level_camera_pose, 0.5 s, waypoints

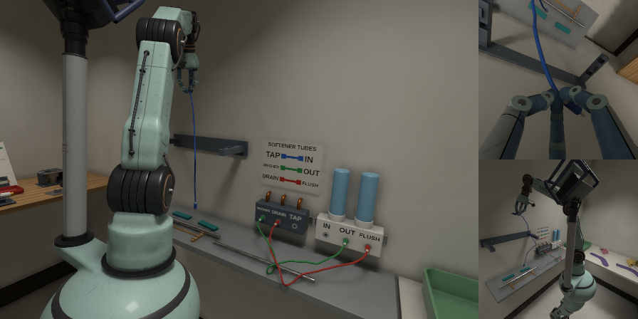R -218 -91 1045, -4 94 34, -84 -22 50, 0, tips 0 -7 147, 9 5 147, -6 1 147. Base. Camera 542, 1 19 98, 100 -4 0
R445477511496594534416478550000t500500500i500500500m500500500 B500500500

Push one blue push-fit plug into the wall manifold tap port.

R457469498503590543439467572046t500531477i463479465m537481463
